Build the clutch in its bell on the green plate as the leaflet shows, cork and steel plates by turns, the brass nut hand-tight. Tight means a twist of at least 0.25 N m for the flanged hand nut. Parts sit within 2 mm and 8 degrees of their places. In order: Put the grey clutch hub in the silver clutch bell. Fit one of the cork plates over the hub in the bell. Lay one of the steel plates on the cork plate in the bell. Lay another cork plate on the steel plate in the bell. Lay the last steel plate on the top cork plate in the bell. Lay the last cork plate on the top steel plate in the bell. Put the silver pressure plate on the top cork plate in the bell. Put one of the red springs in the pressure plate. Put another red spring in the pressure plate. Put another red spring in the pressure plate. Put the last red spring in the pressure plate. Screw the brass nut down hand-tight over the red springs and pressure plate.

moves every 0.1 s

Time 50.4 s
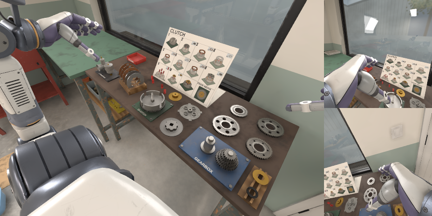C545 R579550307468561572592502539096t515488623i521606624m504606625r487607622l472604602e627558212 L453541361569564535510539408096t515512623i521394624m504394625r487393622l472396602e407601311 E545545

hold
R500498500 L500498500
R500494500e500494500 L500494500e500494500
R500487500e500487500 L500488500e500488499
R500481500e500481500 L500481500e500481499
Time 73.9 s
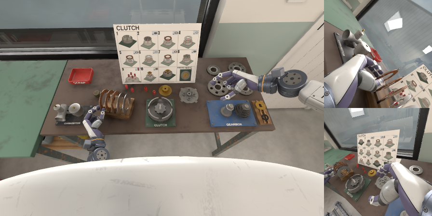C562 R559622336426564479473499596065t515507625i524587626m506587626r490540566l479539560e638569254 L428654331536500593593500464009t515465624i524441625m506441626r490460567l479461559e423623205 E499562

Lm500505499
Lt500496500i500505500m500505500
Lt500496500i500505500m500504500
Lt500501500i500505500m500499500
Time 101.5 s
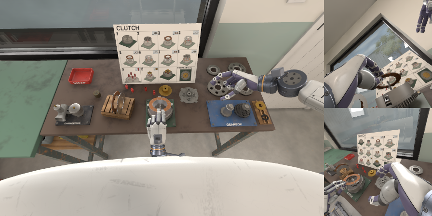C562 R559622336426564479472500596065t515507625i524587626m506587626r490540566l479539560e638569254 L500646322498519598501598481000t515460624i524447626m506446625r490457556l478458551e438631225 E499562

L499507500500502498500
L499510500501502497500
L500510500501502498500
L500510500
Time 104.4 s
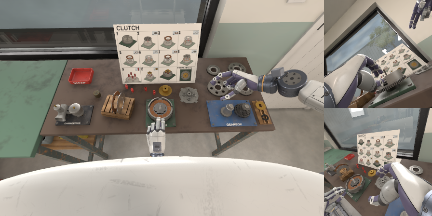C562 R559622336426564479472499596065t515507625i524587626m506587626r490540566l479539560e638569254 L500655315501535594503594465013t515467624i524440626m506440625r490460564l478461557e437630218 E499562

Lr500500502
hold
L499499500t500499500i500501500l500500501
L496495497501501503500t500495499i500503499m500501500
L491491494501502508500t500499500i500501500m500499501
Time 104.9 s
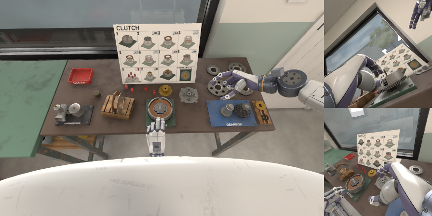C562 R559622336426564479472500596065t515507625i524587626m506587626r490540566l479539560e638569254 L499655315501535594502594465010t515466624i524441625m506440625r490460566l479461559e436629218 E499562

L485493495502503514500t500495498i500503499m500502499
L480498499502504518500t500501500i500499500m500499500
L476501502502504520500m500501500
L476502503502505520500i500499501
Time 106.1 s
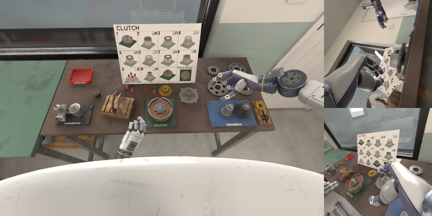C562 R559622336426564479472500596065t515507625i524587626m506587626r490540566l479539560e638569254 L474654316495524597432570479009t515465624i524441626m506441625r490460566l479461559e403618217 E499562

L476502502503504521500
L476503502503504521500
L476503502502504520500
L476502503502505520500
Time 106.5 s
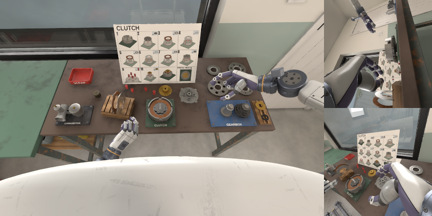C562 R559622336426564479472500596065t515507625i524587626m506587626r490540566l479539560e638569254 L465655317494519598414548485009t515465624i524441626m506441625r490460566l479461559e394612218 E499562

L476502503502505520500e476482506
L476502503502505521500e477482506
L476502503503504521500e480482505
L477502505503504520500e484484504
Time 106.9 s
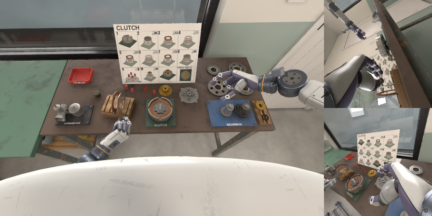C562 R559621336426564479472500596065t515507625i524587626m506587626r490540566l479539560e638569254 L454656318496514599402519494009t515465624i524441626m506441625r490460566l479461559e385605220 E499562

L482502513502504516500
L488501520501503513500
L495500524
L501500523
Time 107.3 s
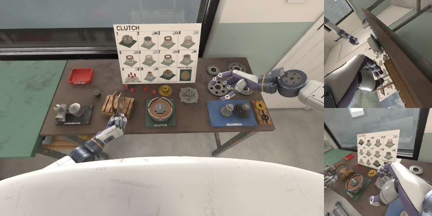C562 R559622336426564479472499596065t515507625i524587626m506587626r490540566l479539560e638569254 L449656323498511599400501498009t515465624i524441626m506441625r490460566l479461559e382603224 E499562

L503500515
hold
hold
hold
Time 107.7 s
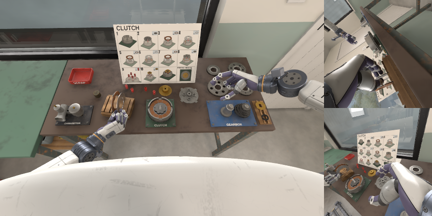C562 R559622336426564479472500596065t515507625i524587626m506587626r490540566l479539560e638569254 L450656328498511599400501498009t515465624i524441626m506441625r490460566l479461559e383605226 E499562

hold
Lt500496500i500506499m500505500
hold
Li500506499m500505500
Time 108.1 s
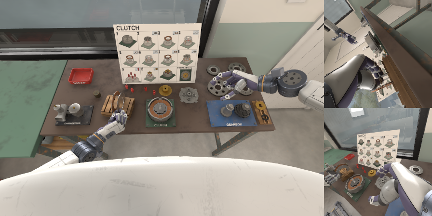C562 R559622336426564479472500596065t515507625i524587626m506587626r490540566l479539560e638569254 L450656328498511599400501498002t515463624i524446625m506445625r490460566l479461559e383605226 E499562

Lt500497500i500504500m500505500
Lt499500500i499500500m500501500
Lt500495498i499502499m500502498r500500499l500500499
Lt501489496i499504498m499503497r500500497l501500497
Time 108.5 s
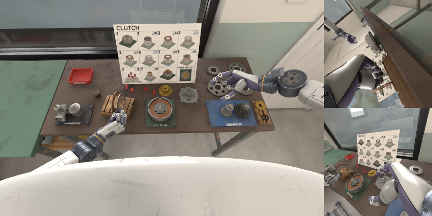C562 R559622336426564479472500596065t515507625i524587626m506587626r490540566l479539560e638569254 L450656328498511599400501498000t515462624i523447625m507447625r490460566l479461559e383605226 E499562

Lt502487495i499506497m499505497
Lt501488496r500500497l501499497
Lr500500497l501499497
hold
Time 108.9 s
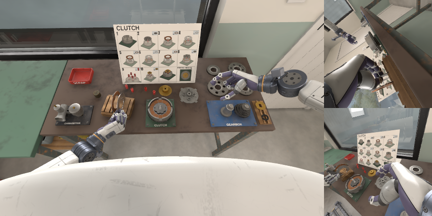C562 R559622336426564479472500596065t515507625i524587626m506587626r490540566l479539560e638569254 L450656328498511599400501498000t515460623i524447625m506447624r490460562l479460555e383605226 E499562

Lr500500497l500500498
hold
Lr500499497l500500498
L500493500
L500480500
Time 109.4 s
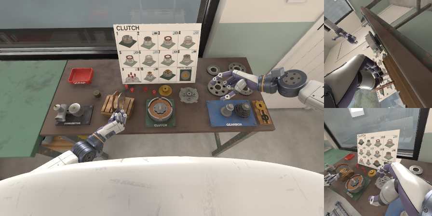C562 R559622336426564479472500596065t515507625i524587626m506587626r490540566l479539560e638569254 L450655328498512599400501498000t515460624i524448625m506447625r490459558l479460552e383604226 E499562

L501465500500500499500r499499499l500499499
L504454500500499496500
L510455499500499491500
L517466499501498485500r500499499l500499499e506505493
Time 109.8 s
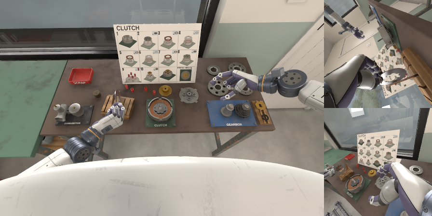C562 R559622336426564479472499596065t515507625i524587626m506587626r490540566l479539560e638569254 L452638328498512599400509497000t515460624i523448624m506447625r490459557l478459551e381601221 E499562

L522480499501497481500e511512498
L524490499501497480500e516517501
L524495499500497479500
L523498499500497479500
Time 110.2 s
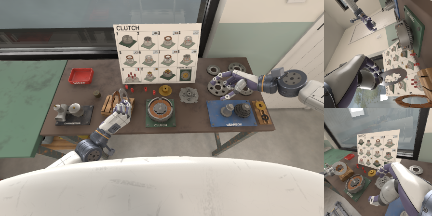C562 R559622336426564479472500596065t515507625i524587626m506587626r490540566l479539560e638569254 L461634328497513599407536492000t515460624i523448624m506447625r490458556l478458551e387607220 E499562

L523498499500497479500
L523498498501498480500
L524498498501498479500
L524498499500497479500
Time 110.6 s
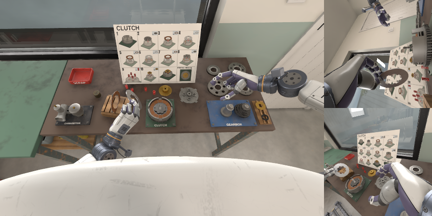C562 R559622336426564479472500596065t515507625i524587626m506587626r490540566l479539560e638569254 L469634327497513599419558490000t515460624i523448624m506447625r490458556l478458551e395615221 E499562

L523498499500497480500
L523498498500497480500
L523498498500497479500e526516504
L524498499500497479500
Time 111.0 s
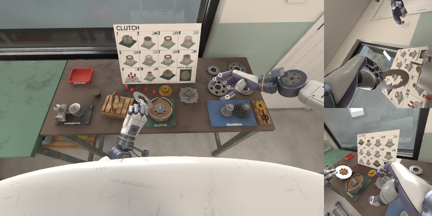C562 R559622336426564479472500596065t515507625i524587626m506587626r490540566l479539560e638569254 L479633327497514599439578487000t515460624i523448624m506446625r490458556l478458551e406621222 E499562

L524498499500497479500
L524498499500497479500
L523498498500497480500
L523498498501498480500
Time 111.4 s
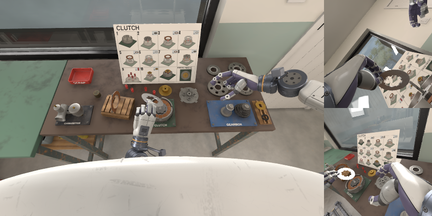C562 R559621336426564479472500596065t515507625i524587626m506587626r490540566l479539560e638569254 L488632326497515599464592485000t515460623i524448624m506446625r490458556l478458551e419627223 E499562

L523499498501498479500
L523500499500497479500m500507497r500499500
L521505499499497481500
L517514499500498486500
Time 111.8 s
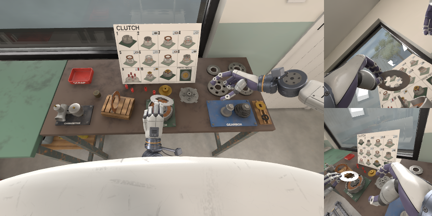C562 R559621336426564479472500596065t515507625i524587626m506587626r490540566l479539560e638569254 L497633325498516599492598484000t515460623i524448624m507446625r490457556l478458551e432630224 E499562

L511521499500499491500
L505524500
L500518500e504501508
L499510500
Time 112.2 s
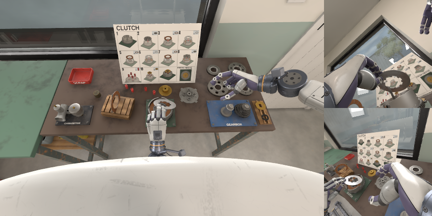C562 R559621336426564479472500596065t515507625i524587626m506587626r490540566l479539560e638569254 L500641325498516599500599484000t515460623i524448624m507446625r490457556l478458551e437631227 E499562

hold
hold
hold
L501501500501496501500
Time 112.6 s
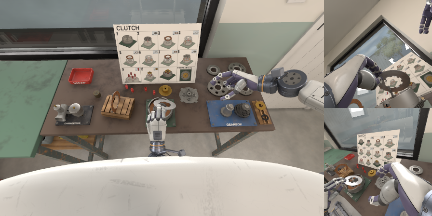C562 R559622336426564479472500596065t515507625i524587626m506587626r490540566l479539560e638569254 L500642325498516599500599484000t515460623i524448624m507446625r490457556l478458551e437631227 E499562

L501502500502493502500
L502502500502491502500
L502502500502491502500
L502502500502490502500
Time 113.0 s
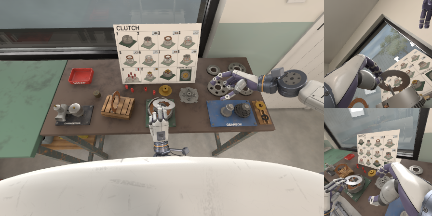C562 R559622336426564479472500596065t515507625i524587626m506587626r490540566l479539560e638569254 L500643325486513598499599487000t515460623i524448624m507446625r490457556l478458551e443632227 E499562

L502502500502490503500t503489496i499505499m499508496
L502502500502491503500e516501507
L502502500502491503500
L502502500502491502500e513500512
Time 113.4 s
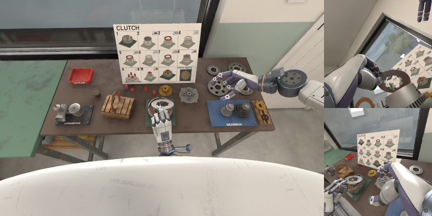C562 R559622336426564479472500596065t515507625i524587626m506587626r490540566l479539560e638569254 L500643325474510596497599489000t516460624i524448625m507447625r490457556l478458551e450632229 E499562

L502502500502491502500
L502502501502491502500e513500514
L501503501502491503500
L501503501502490503500e513499515
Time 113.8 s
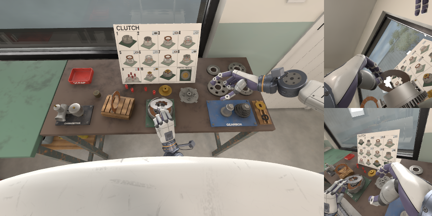C562 R559622336426564479472500596065t515507625i524587626m506587626r490540566l479539560e638569254 L500644325460506592494599491000t516460624i524448625m507447625r490457556l478458551e455632234 E499562

L501503500502491502500
L502505500502494501500e510498514
L501507500e503499511
L499505500500503498500e492501509
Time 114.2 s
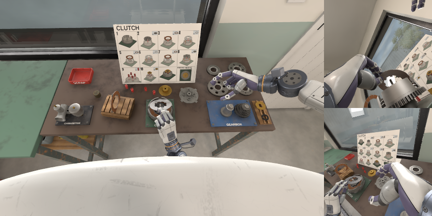C562 R559622336426564479472500596065t515507625i524587626m506587626r490540566l479539560e638569254 L500646325454503589494600493000t516460624i524448625m507447625r490457556l478458551e459631239 E499562

L498502499500508495500e482502506
L498500499500510494500e477503506
L498499499500511494500
L498500499500511494500
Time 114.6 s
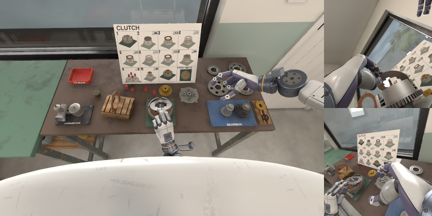C562 R559621336426564479472500596065t515507625i524587626m506587626r490540566l479539560e638569254 L500646325465506594500600493000t515460624i524448625m507447625r490457556l478458551e452632241 E499562

L498500499501511494500
L499500500501511494500
L499499500501511494500
L498499500500511493500
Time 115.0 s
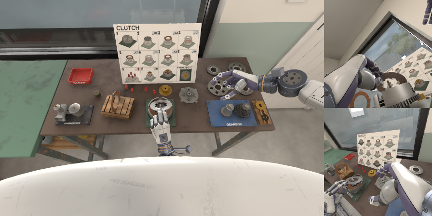C562 R559621336426564479472499596065t515507625i524587626m506587626r490540566l479539560e638569254 L500646325482508598508599493000t515460623i524448625m507447625r490457556l478458551e445632241 E499562

L498500500500511493500
L498500500500510494500
L498500500501509495500
L500500500501504498500e494499505
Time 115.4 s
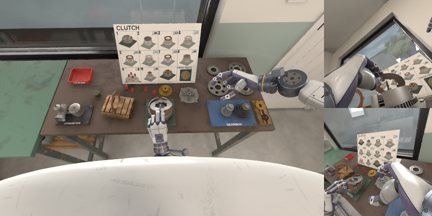C562 R559621336426564479472499596065t515507625i524587626m506587626r490540566l479539560e638569254 L499646325495509600514599492000t515460623i524448625m507447625r490457556l478458551e439632241 E499562

L501500501500498501500
L501500501500496502500
hold
L500500500
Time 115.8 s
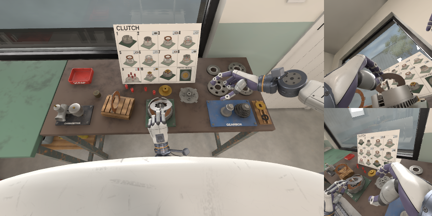C562 R559622336426564479472499596065t515507625i524587626m506587626r490540566l479539560e638569254 L499647325492509599513599492000t515460623i524448625m507447625r490457556l478458551e440632241 E499562

hold
hold
L500500501501500503500
L501501501501499506500
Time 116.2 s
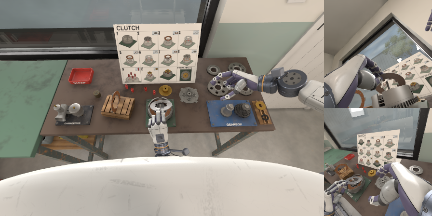C562 R559622336426564479472500596065t515507625i524587626m506587626r490540566l479539560e638569254 L500646325491508599511599493000t515460623i524448625m507447625r490457556l478458551e440632241 E499562

L501503500499499508500
L500504499497499506500
L500504499495500503500t504489496i498506497m499508495
L500504498493501501500
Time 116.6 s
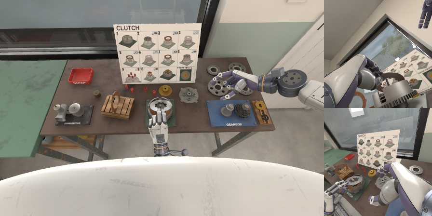C562 R559622336426564479472500596065t515507625i524587626m506587626r490540566l479539560e638569254 L500648325490512599504599488000t515460623i523448625m506447625r490457556l478458551e439632240 E499562

L500505497492501500500
L500507497491500499500
L500507498492500499500
L500507498493500499500m499506497
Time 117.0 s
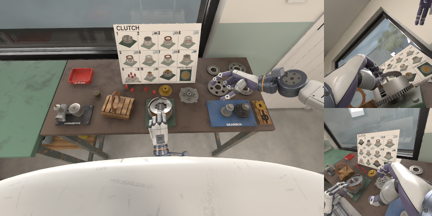C562 R559622336426564479472499596065t515507625i524587626m506587626r490540566l479539560e638569254 L500651324491523597504597477000t515460623i523448625m506448624r490457556l478458551e437632237 E499562

L500508498493500499500
L500507498492501499500
L500507499493501499500
L500508499494500499500
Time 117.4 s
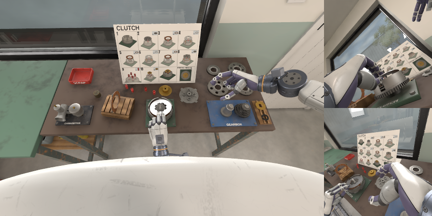C562 R559621336426564479472499596065t515507625i524587626m506587626r490540566l479539560e638569254 L500654323492532594506595468000t515460624i523448625m506448624r490457556l478458551e436632234 E499562

hold
hold
Lm500505498
hold
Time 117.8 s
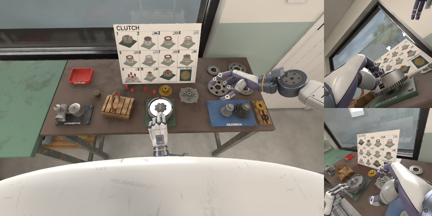C562 R559622336426564479472500596065t515507625i524587626m506587626r490540566l479539560e638569254 L500655323491534593506594466000t515461624i523448625m506448624r490457556l478458551e437632233 E499562

hold
Lt502494498i499503499m500502499
L501499500t499500500i500501500m499500500
L501497500t500502500i500498500m500498500
L500497499t501504500i500496500m500496500e496500502
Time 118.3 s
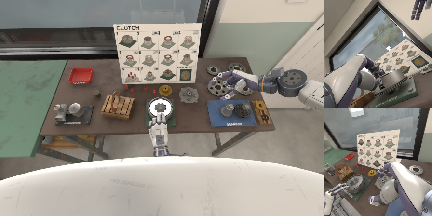C562 R559622336426564479472500596065t515507625i524587626m506587626r490540566l479539560e638569254 L500655323491534593506594466000t514462624i523448625m505447624r490457556l478458551e437632233 E499562

L500498495i500495500
L500499491i500497500
L500500489m500499500
L500500488
